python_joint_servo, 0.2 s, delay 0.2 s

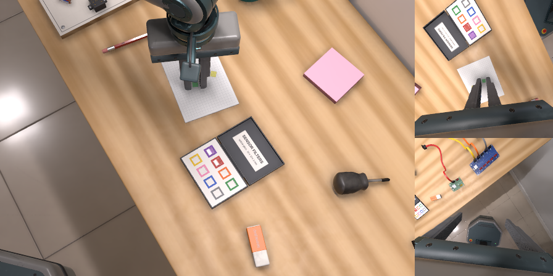R joints 106 0 -76 72 -79 108 -104, 595 94 1041, 0 0 -100, 0 -100 0, 128. L joints -15 92 17 103 92 -91 -56, 444 622 835, 0 1 -100, -94 -34 0, 15. Torso joints 555. Camera 540 273 1561, -7 33 -94, 97 23 1
right.servo_j([1.843, 0.002, -1.327, 1.256, -1.378, 1.880, -1.824])
right.gripper.move(0.128)
left.servo_j([-0.260, 1.609, 0.293, 1.804, 1.603, -1.595, -0.977])
left.gripper.move(0.015)
torso.move(0.555)

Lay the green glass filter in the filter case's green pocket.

right.servo_j([1.844, 0.001, -1.327, 1.255, -1.378, 1.880, -1.824])
left.servo_j([-0.258, 1.604, 0.293, 1.803, 1.600, -1.599, -0.980])
left.gripper.move(0.009)
